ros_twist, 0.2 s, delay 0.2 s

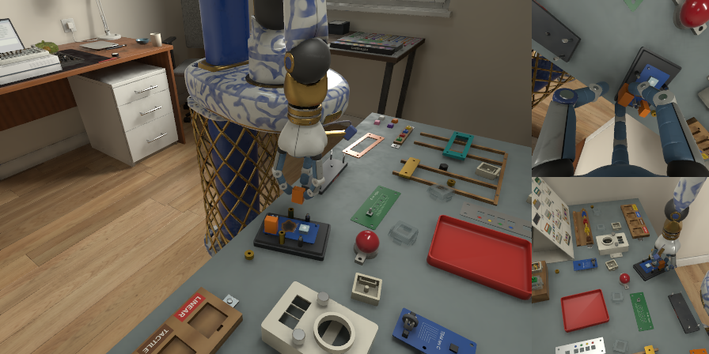R 322 -160 88, -1 0 -100, 47 -88 -1, 31, tips 0 -27 146, 19 11 149, -18 10 149. Base. Camera 709 -555 480, -65 52 -56, 63 78 -2

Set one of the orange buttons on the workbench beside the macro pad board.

twist: {linear: {x: 0.050, y: 0.152, z: -0.052}, angular: {x: -0.02, y: 0.00, z: -0.24}}
gripper: {position: 0.028}
thumb: {thumb_x: 0.000, thumb_y: 0.000, thumb_z: 0.000}
index: {index_x: 0.000, index_y: 0.000, index_z: 0.000}
middle: {middle_x: 0.000, middle_y: 0.000, middle_z: 0.000}
cmd_vel: {linear: {x: 0.000, y: 0.000}, angular: {z: 0.00}}
